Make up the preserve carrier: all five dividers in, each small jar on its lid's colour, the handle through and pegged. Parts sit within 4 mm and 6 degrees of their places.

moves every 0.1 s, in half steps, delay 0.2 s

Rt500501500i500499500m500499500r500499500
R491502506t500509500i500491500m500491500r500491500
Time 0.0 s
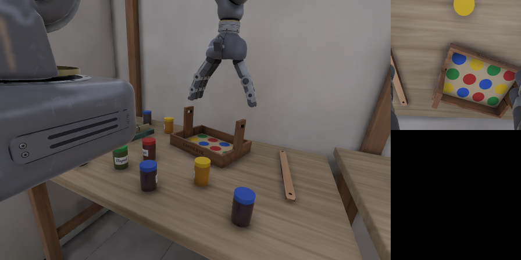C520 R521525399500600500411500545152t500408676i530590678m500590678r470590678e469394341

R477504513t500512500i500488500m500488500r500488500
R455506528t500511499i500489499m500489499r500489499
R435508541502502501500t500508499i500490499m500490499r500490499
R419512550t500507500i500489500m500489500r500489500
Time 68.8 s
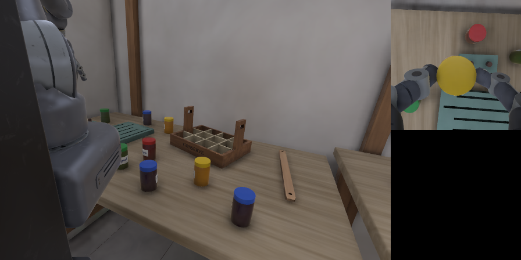C520 R353523467470592524548493587042t500466676i530598675m500532677r470602673e395429360

R607482501e539482492
R606490499
R608494500r500498501
R606496499
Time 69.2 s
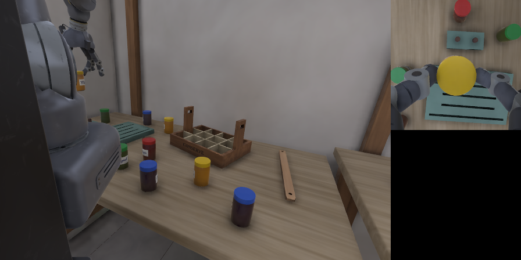C520 R375517467470592524548493587042t500467676i530595676m500532677r470598675e405423358

R606498499
R606500499
R608498500
R606500499
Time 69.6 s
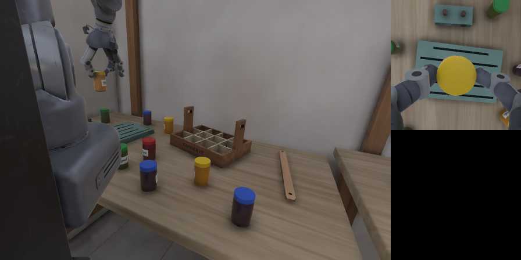C520 R399516467470592524548494587042t500467676i530595676m500532677r470597676e415420357

R606498499
R605498500e522502517
R605498500498502499500
R605500500
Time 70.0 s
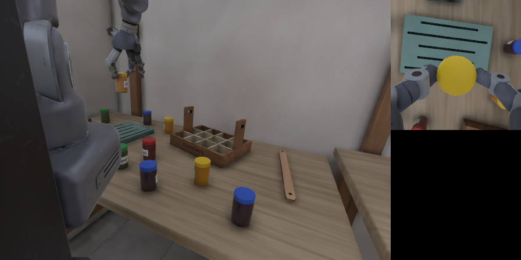C520 R420516467470592523548494587042t500467676i530595676m500532677r470597676e423419359

R608500500
R609498498
R606498499
R605500500
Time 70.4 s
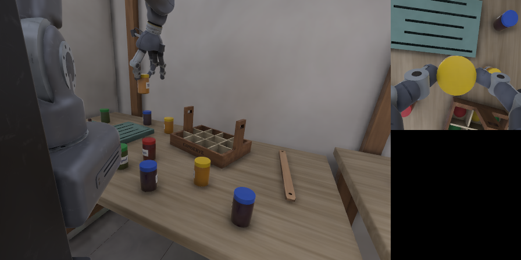C520 R444516467470593523549494587042t500467675i530595676m500532677r470597676e429421364

R605502500
R606504499e537522534
R606508499e539526535
R606512499501502498500e546528535
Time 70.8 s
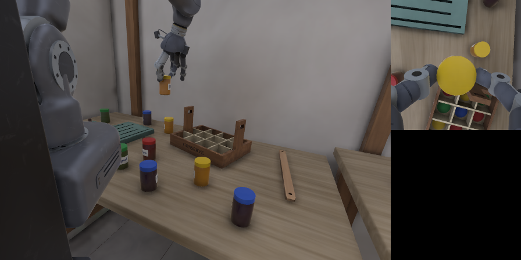C520 R471517467470593523549494587042t500467675i530595676m500532677r470597676e437424371

R604518499e552532534
R597526499e553534533
R573544498e542534530
R544560498e528528526
